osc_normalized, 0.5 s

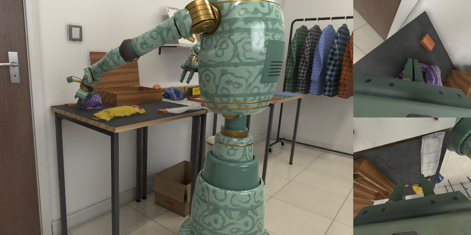R 438 -156 950, 2 50 -86, -100 0 -3, 40. L 711 372 824, 61 0 -79, 50 -77 39, 2. Base. Camera -597 1108 1094, 64 -74 -22, -75 -66 4

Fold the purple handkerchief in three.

[0.000, 0.000, 0.000, 0.000, 0.000, 0.000, 0.28, -0.012, -0.007, 0.093, -0.002, 0.011, -0.001, 0.95, 0.000, 0.000, 0.000]
